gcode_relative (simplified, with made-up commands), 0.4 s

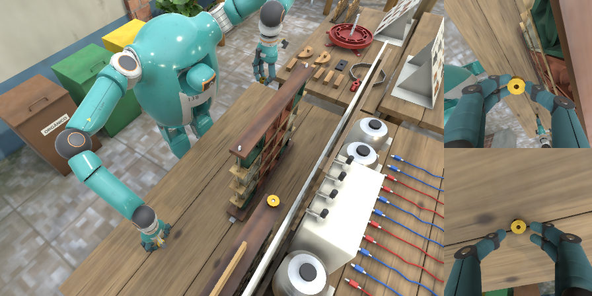R 425 -479 45, 0 0 -100, 1 -100 0, 39, tips 0 -29 146, 12 28 146, -12 28 147. L 369 124 448, 0 0 -100, 96 -27 0, 18, tips 0 17 144, 12 -18 146, -12 -18 146. Base. Camera 839 -498 1049, -46 40 -80, 68 73 -3

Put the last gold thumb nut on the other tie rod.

T1 G91 G1 X-0.4 Y0.0 Z-0.3 A0.0 B0.0 C0.0 S39.0
T2 G91 G1 X37.8 Y68.5 Z45.7 A0.1 B-0.3 C45.0 S3.3
